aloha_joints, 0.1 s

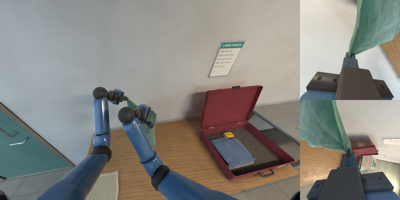R joints -43 36 106 -60 -112 -48, 568 -5 564, 64 -50 -58, 46 -36 81, 6. L joints 7 40 99 29 -96 -124, 720 186 564, 65 -41 -64, -44 48 -76, 4. Torso joints 840. Base. Head 0 38. Camera 118 3 1019, 79 0 -62, 0 -100 0
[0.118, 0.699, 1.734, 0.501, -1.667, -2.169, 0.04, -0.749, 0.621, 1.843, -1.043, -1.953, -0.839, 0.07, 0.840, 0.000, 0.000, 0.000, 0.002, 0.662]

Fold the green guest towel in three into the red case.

[0.116, 0.697, 1.742, 0.500, -1.670, -2.169, 0.02, -0.750, 0.618, 1.851, -1.045, -1.955, -0.840, 0.07, 0.840, 0.001, -0.035, -0.120, -0.001, 0.662]
